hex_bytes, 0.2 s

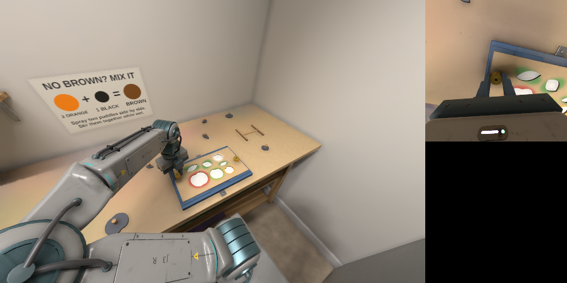R -149 491 361, 0 100 -1, 69 1 73, 25. Base. Head -31 40. Camera 532, 0 65 76, 100 0 0

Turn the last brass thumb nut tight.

7FF7FD8107F37F1D0BFFF800800800800800
